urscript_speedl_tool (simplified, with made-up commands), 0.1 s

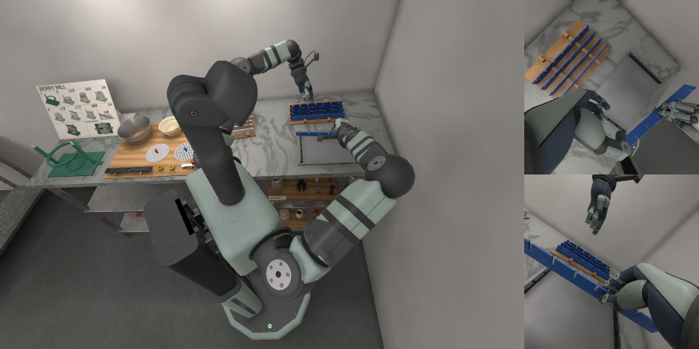R 196 708 686, -14 92 36, 29 -31 91, 0, tips 12 33 105, 20 45 106, 5 46 105, -9 35 51. L 118 645 819, 13 43 -89, -28 -85 -45, 29, tips 13 -11 91, 13 -68 91, 5 -37 62, -8 -34 55. Base. Camera 862, -11 81 58, 99 13 0

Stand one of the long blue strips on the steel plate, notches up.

right: speedl(in_tool([-0.092, -0.044, 0.117, 0.52, 0.17, -0.25]), a=5)
right: rq_move(255)
right: set_thumb([0.000, 0.000, 0.000])
right: set_index([0.000, 0.000, 0.000])
right: set_middle([0.000, 0.000, 0.000])
right: set_ring([0.000, 0.000, 0.000])
left: speedl(in_tool([0.000, 0.000, 0.000, 0.00, 0.00, 0.00]), a=5)
left: rq_move(164)
left: set_thumb([0.000, 0.000, 0.000])
left: set_index([0.000, 0.000, 0.000])
left: set_middle([0.000, 0.000, 0.000])
left: set_ring([0.000, 0.000, 0.000])
set_base([0.000, 0.000, 0.00])
